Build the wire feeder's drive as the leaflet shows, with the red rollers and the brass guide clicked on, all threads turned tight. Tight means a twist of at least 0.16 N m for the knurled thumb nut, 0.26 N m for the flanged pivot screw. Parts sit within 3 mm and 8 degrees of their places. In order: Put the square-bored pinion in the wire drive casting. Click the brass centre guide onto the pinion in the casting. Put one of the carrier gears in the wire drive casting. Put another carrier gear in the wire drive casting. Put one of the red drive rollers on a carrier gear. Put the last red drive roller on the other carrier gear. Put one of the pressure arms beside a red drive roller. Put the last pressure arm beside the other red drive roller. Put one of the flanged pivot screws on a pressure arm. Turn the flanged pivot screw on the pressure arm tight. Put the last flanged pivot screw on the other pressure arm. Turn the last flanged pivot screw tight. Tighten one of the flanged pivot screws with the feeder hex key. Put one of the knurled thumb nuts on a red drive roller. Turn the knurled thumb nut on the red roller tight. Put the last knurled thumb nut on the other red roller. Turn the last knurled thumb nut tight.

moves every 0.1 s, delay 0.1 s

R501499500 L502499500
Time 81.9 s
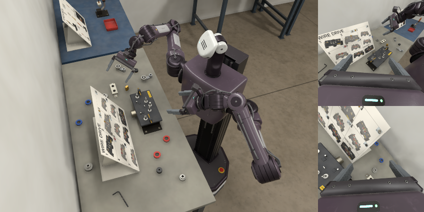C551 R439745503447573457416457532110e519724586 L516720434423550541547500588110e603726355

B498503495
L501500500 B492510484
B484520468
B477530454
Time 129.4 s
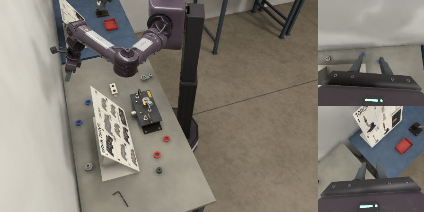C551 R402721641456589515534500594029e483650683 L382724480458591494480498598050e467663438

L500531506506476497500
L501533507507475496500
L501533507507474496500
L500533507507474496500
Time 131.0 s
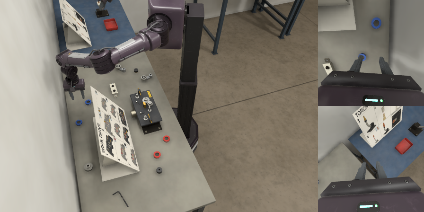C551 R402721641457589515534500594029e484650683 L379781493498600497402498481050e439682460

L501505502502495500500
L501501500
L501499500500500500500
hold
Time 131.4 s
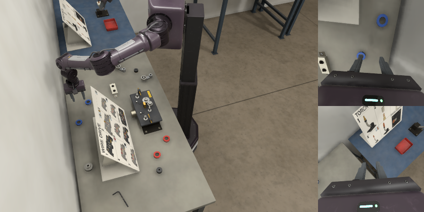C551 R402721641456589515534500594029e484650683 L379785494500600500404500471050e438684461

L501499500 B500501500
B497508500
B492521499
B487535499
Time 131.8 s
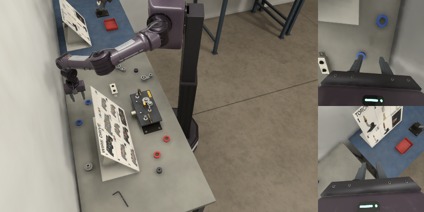C551 R402721641457589515534501594029e484650681 L379785494500600500404500471050e438684460

B484544499
B482548499
B482547499
B485540499
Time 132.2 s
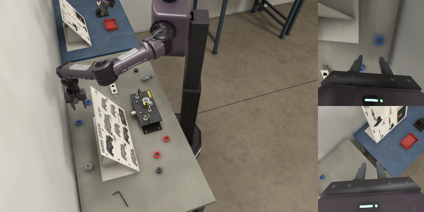C551 R409720621456589516534500594029e489649663 L385785475500600500404500472050e444684442

B490528499
B495513499
hold
hold
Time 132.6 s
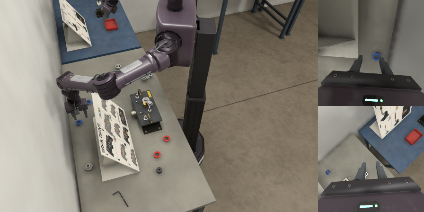C551 R413720607457589516534500594029e494650650 L388785461500600501404500472050e447684429

hold
hold
hold
hold
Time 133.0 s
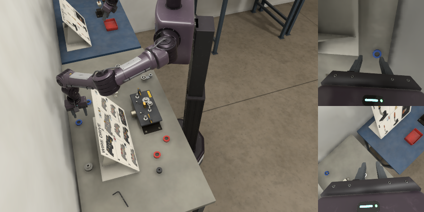C551 R412721611457589515534501594029e494650650 L388785464500600500404500472050e447684430

hold
hold
hold
hold
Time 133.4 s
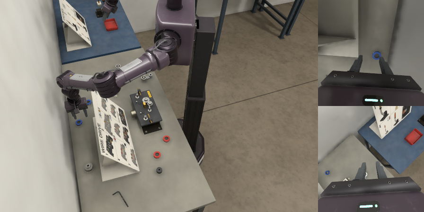C551 R412721609457589516534500594029e494650650 L388785462500600500404500472050e447684429

B498505500
B494517501
B489531501
B486542502
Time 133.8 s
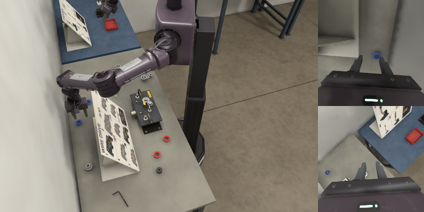C551 R413721608457589515534501594029e495650647 L389785461500600499404500472050e448684426

B483548502
B483549502
B484545502
B487536502
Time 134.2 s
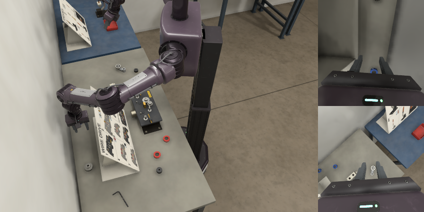C551 R419720583456589516534500594029e499649626 L395785437500600500404500471050e454684405

B492523501
B497509500
hold
hold
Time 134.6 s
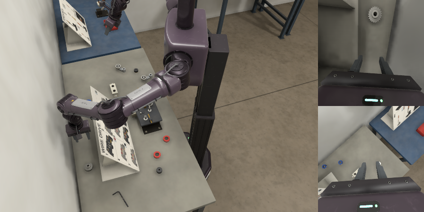C551 R421720571456589516533500594029e502650615 L398785425500600501404500471050e457684394

hold
hold
hold
hold
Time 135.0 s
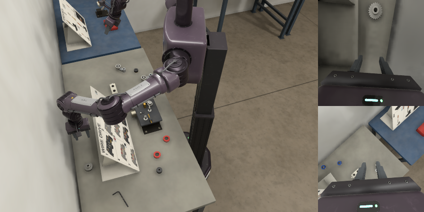C551 R421721574457589515533500594029e502650615 L398785427500600500404500471050e457684394

hold
hold
hold
B500501500
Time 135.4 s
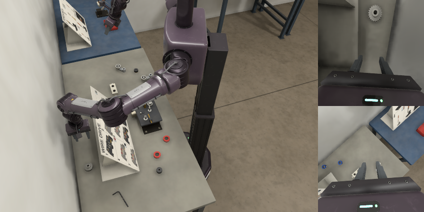C551 R421721573456589515533500594029e502650615 L398785426500600500404500471050e457684393

B498508500
B494521500
B490534500
B487544500
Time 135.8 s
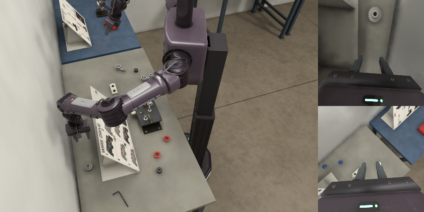C551 R421722571457589515534501594029e503650611 L399785424500600499404500471050e458684389

B485549500
B485549500
B487543499
B491533499
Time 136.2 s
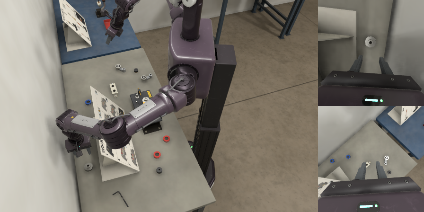C551 R427720546456589516533500594029e508650589 L404785400500600500404500471050e463684368

B494520500
hold
hold
hold
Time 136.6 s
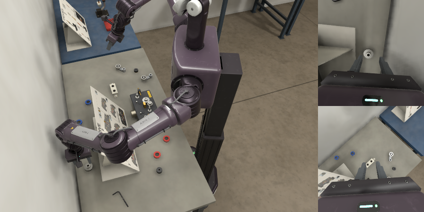C551 R429721537457589516534500594029e510650579 L406785390500600500404500471050e465684359

hold
hold
hold
hold
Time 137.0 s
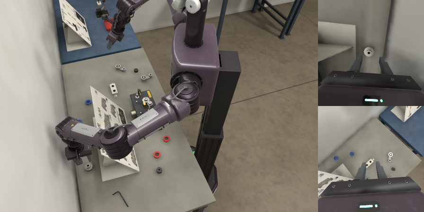C551 R429721539456589515534500594029e510650580 L406785392500600500404500471050e465684359

hold
hold
R507500509 L502505503500500500488
R514499516500501500500 L503512503
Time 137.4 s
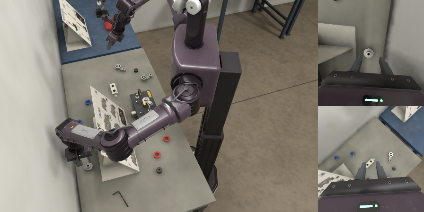C551 R429721538456589515534500594029e510650580 L406785391500600500404500471050e465684358

R520499524 L505515504
R524499529500502500521 L504514504
R523502527 L503511504
R518505523500501499500 L503509502
